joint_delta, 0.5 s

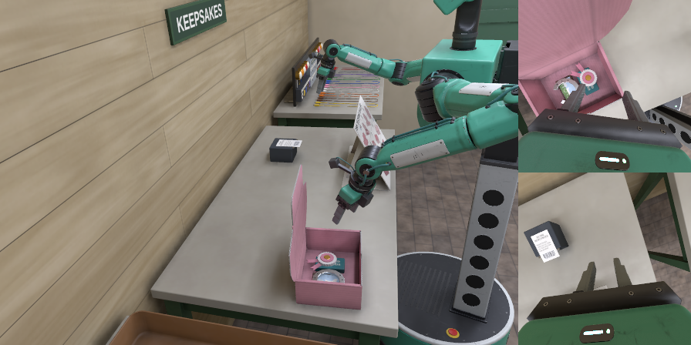R joints 64 39 -46 91 59 -102 31, 698 -290 271, 28 2 -96, 8 -100 0, 34. L joints 67 132 -96 132 94 -41 -21, 241 557 180, 36 -10 -93, -27 -96 0, 72. Torso joints 670. Base. Camera -116 1516 861, 50 -73 -46, -85 -52 -8

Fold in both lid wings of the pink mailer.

L500500500500501500499500 B436628557
